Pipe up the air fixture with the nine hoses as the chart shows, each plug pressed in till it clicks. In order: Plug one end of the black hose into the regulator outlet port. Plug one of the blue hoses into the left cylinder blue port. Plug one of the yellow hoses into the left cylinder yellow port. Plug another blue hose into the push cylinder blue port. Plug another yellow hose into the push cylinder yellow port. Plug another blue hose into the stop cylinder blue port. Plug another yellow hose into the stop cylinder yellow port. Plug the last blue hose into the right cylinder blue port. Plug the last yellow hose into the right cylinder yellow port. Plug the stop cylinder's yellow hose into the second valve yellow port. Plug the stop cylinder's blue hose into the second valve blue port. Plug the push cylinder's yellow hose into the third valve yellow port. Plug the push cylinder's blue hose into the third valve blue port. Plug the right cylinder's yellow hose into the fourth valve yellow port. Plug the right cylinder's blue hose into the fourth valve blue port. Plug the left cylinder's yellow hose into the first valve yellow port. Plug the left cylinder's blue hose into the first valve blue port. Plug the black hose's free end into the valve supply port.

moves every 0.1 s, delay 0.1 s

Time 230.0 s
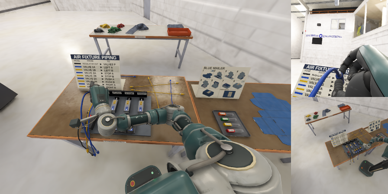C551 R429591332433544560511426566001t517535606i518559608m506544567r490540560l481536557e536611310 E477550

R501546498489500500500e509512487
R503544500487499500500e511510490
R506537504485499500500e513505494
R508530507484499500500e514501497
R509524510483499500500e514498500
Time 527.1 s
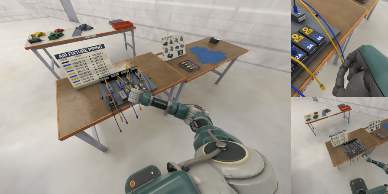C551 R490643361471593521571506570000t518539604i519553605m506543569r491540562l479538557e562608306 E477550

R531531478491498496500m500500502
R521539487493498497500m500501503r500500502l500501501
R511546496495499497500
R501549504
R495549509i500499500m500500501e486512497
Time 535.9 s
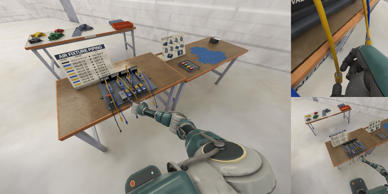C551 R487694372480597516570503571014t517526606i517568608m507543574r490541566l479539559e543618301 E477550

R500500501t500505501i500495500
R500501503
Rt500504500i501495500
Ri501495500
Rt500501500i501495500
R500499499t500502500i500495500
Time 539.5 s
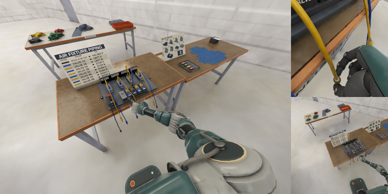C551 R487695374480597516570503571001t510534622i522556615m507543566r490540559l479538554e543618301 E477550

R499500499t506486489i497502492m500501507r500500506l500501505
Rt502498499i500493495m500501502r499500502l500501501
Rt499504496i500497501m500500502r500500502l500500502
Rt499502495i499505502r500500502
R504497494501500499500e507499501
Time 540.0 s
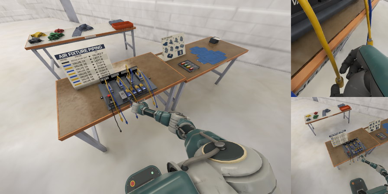C551 R487695374480597516570503571010t518527612i518562605m506544573r490540564l479539558e542618301 E477550

R511493487503500498500m500500501r500500501e519500498
R517490481505501497500t500499500
R518489479505501497500
R513493484504500497500
R506497492
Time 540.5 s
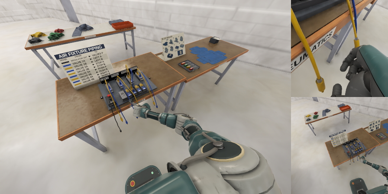C551 R493691367483596522571496571015t517526606i517568607m506543574r490540566l479539560e552619299 E477550

hold
hold
hold
hold
hold
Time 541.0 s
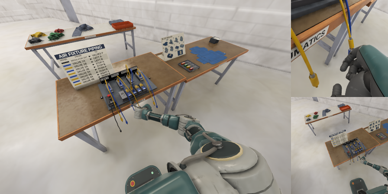C551 R495690366485596524571494571015t517526606i517568607m506543574r490540566l479539560e554619298 E477550

hold
hold
R491504502495500503500
R482509506491501506500
R478511510493501506500
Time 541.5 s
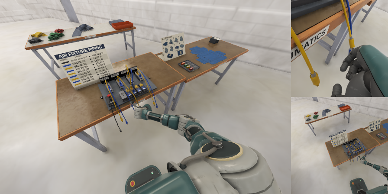C551 R494691366483596521571497571015t517526606i517568607m506543574r490540566l479539560e552619299 E477550

R481510511496500504500
R489505506
hold
hold
hold
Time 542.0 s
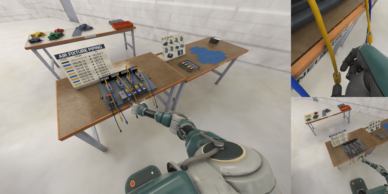C551 R486695370478597513571507570015t517526606i517568607m506543574r490540566l479539560e544619300 E477550

hold
hold
R497502503t501505500i501496501
R496503505
R496502503i500495500
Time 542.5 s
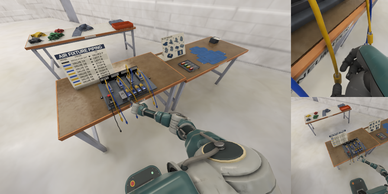C551 R486696371478597513571507570012t517528607i518566608m506543574r490540566l479539560e543619301 E477550

Rt500502500i500495500
R500499499i500495500
Rt500502500i501495500
Rt500503500i501494500
Rt500504500i501494500
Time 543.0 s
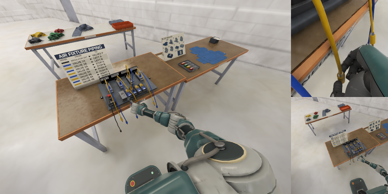C551 R485697371478597513571507570004t518532607i518559608m506543574r490540566l479539560e541619301 E477550

Rt501508496i502492495m500500499r500500498l500501499
Rt502517489i503484487m500500497r500500497l501500497
Rt504524484i505478481l501500497
Rt503522486i504479483m500500497r500500497l501500497
Rt503522487i504477483m500500497r500500497l501500497
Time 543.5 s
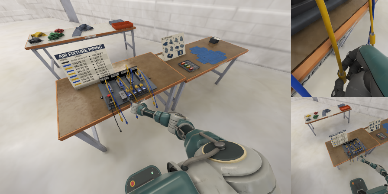C551 R485697371478597513571507570000t517536604i519557607m506543572r490540563l479539557e541619301 E477550

Ri505477484m500500497r500500497
Rm500500497l502498500
Rt504521487i505477483
hold
hold
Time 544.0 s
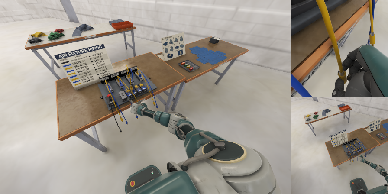C551 R485697371478597514571507570000t517536605i519557608m506543567r491540560l481537555e541619301 E477550

hold
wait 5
R506483489e518496501
R512466480e535495500
R514458479501500501500e539494498
R512456483503500502500e534493498
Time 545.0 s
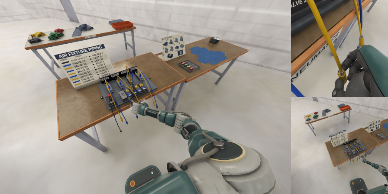C551 R489687366477596514571506570000t517536605i519557608m506543567r491540560l481537555e549617301 E477550

R509454490505501504500e529490500
R507453497506501505500
R506452502508501505500
R505453505509501506500
R503454510509501507500e515488505
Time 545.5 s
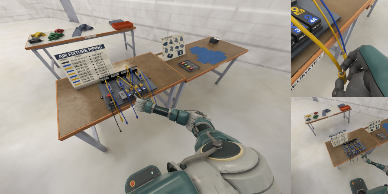C551 R493662365470592525572504570000t517536605i519557608m506543567r491540560l481537555e564613300 E477550

R500456516509501507500e510487507
R496464525509501506500e501490509
R492473533509501506500e492494511
R488481539508501505500e485496512
R486487541506501505500e480496513
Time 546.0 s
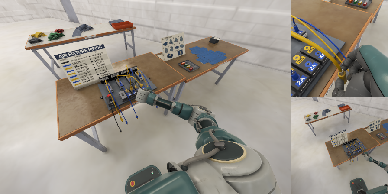C551 R491643379460583540573502569000t517536605i519557608m506543567r491540560l481537555e567608304 E477550

R486491542506501504500e477496513
R486495542506501504500e475497513
R484503541505501503500e470498512
R483512539504501502500e466498511
R482522534e462498509
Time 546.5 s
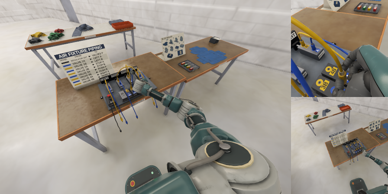C551 R482642402456576548574501568000t517536605i519557608m506543567r491540560l481537555e554606311 E477550

R483527527501500501500e462498507
R489519515
R496507503
hold
hold
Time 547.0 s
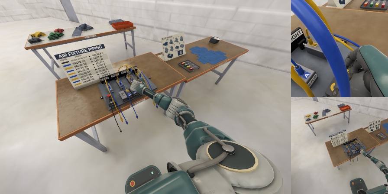C551 R477650412455575549574501568000t517536605i519557608m506543567r491540560l481537555e540605314 E477550

hold
hold
R499500499
R499500499
hold
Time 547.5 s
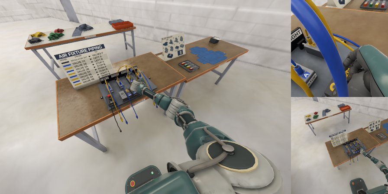C551 R477651412455575549574501568000t517536605i519557608m506543567r491540560l481537555e540605314 E477550

hold
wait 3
R493502506
R487505512
R489503508
R496500501
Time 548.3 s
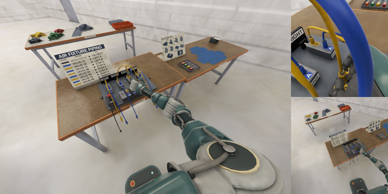C551 R474652415455575549574501568000t517536605i519557608m506543567r491540560l481537555e534604315 E477550

hold
hold
hold
R499499499
hold
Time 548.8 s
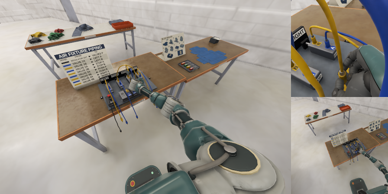C551 R473652416455575549574501568000t517536605i519557608m506543567r491540560l481537555e533604315 E477550

hold
hold
hold
hold
hold
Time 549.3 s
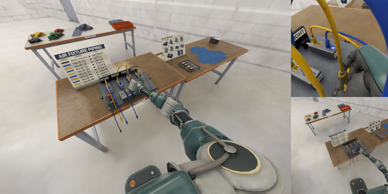C551 R473652416455575549574501568000t517536605i519557608m506543567r491540560l481537555e533604315 E477550

hold
hold
hold
hold
hold
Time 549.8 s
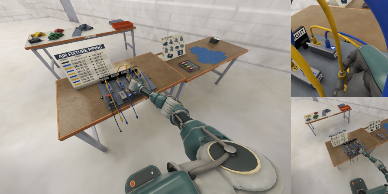C551 R473652416455575549574500568000t517536605i519557608m506543567r491540560l481537555e533604315 E477550

hold
hold
hold
hold
hold
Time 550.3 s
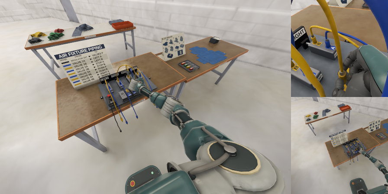C551 R473652416455575549574500568000t517536605i519557608m506543567r491540560l481537555e533604315 E477550

hold
hold
hold
hold
hold
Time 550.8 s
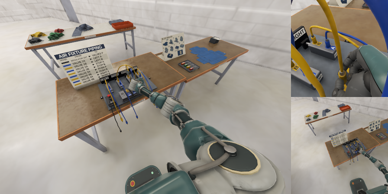C551 R473652416455575549574500568000t517536605i519557608m506543567r491540560l481537555e533604315 E477550

hold
hold
hold
hold
hold
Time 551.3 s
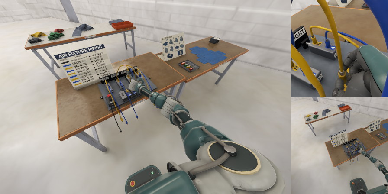C551 R473652416455575549574500568000t517536605i519557608m506543567r491540560l481537555e533604315 E477550

hold
hold
hold
hold
hold
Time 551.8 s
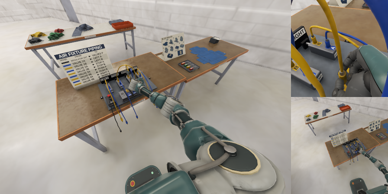C551 R473652416455575549574500568000t517536605i519557608m506543567r491540560l481537555e533604315 E477550

hold
hold
hold
hold
hold
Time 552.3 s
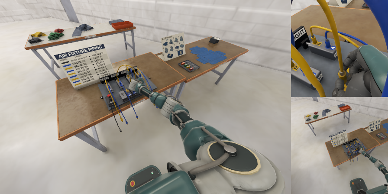C551 R473652416455575549574500568000t517536605i519557608m506543567r491540560l481537555e533604315 E477550

hold
hold
hold
hold
hold
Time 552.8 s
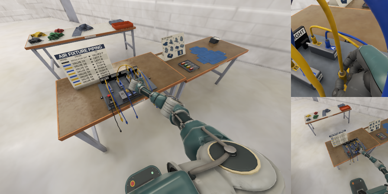C551 R473652416455575549574500568000t517536605i519557608m506543567r491540560l481537555e533604315 E477550

hold
hold
hold
hold
hold
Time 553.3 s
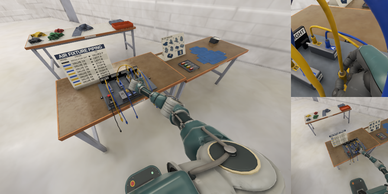C551 R473652416455575549574500568000t517536605i519557608m506543567r491540560l481537555e533604315 E477550

hold
R497505499501500499500
R496511500502500499500
R496508499
R498502498
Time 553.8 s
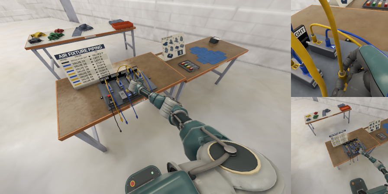C551 R472655417455574550574499568000t517536605i519557608m506543567r491540560l481537555e531604315 E477550

hold
hold
hold
hold
R500499499
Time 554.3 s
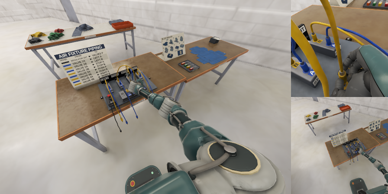C551 R472656416455574550574499568000t517536605i519557608m506543567r491540560l481537555e530604314 E477550

R501498499
hold
hold
hold
hold
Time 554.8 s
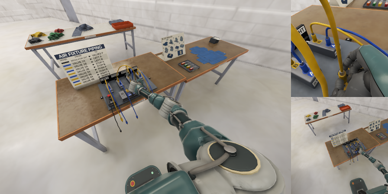C551 R473655417455574550574499568000t517536605i519557608m506543567r491540560l481537555e531604314 E477550

hold
hold
R499501498
R499504498500500501500
R498507498
R499507498
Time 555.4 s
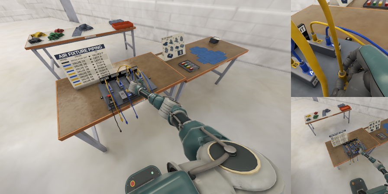C551 R472656417455574550574499568000t517536605i519557608m506543567r491540560l481537555e530604314 E477550

R499506498
R499505498
R500506498
R500505498500500500500
R501505497
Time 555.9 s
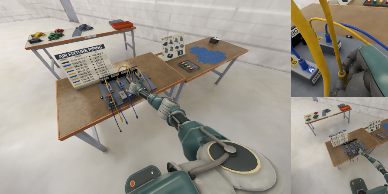C551 R472659417454574550574499568000t517537604i519557608m506543567r491540560l481537555e528605314 E477550

R501505497
R500506497
R500504497
R500504497
R500505497
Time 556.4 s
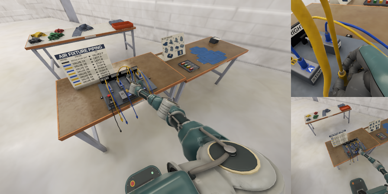C551 R472660417454573550574499568000t517537604i519557608m506543567r491540560l481537555e528605314 E477550

hold
hold
R500506497500500500500
R500509497502500500500
R500512496503500499500
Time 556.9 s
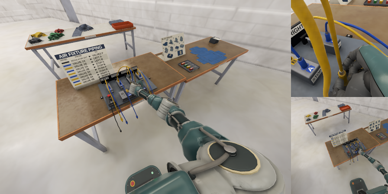C551 R472660417454573551573499568000t518537604i519557608m506543567r491540560l481537555e528605314 E477550

R500515496l498499501
R500517497l497499502
R501518497l497500503
R501518497l498501503
R501519496l500502503
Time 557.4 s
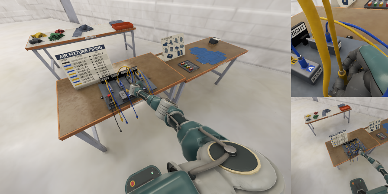C550 R472661419456573553573496568000t518537604i519557607m506543567r491540560l478536556e526605315 E477550

R501520496l502502503
hold
hold
Rl500500499
Rl500500498
